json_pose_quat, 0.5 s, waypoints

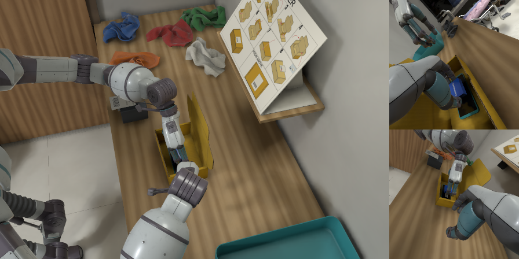R 633 -207 154, 0 0 -100, 35 94 0, 56, tips 22 20 153, 30 96 155, 6 97 154. L 659 16 56, 19 1 -98, -3 100 0, 51, tips 21 -21 153, 30 -92 154, 6 -93 154. Base. Camera 501 -813 1239, 16 61 -78, 96 -26 0
{"right": {"position": [0.633, -0.207, 0.154], "rotation": [0.000, -0.176, -0.984, 0.001], "gripper": 0.056, "thumb": [0.022, 0.020, 0.153], "index": [0.030, 0.096, 0.155], "middle": [0.006, 0.097, 0.154]}, "left": {"position": [0.659, 0.016, 0.056], "rotation": [0.095, -0.014, 0.995, 0.001], "gripper": 0.051, "thumb": [0.021, -0.021, 0.153], "index": [0.030, -0.092, 0.154], "middle": [0.006, -0.093, 0.154]}, "base": [0.000, 0.000, 0.000]}

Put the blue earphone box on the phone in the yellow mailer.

{"right": {"position": [0.632, -0.207, 0.155], "gripper": 0.057, "thumb": [0.021, 0.019, 0.153]}, "left": {"position": [0.659, 0.016, 0.036], "rotation": [0.098, -0.015, 0.995, -0.001], "gripper": 0.037, "thumb": [0.022, -0.032, 0.152], "index": [0.030, -0.085, 0.153], "middle": [0.006, -0.090, 0.154]}}
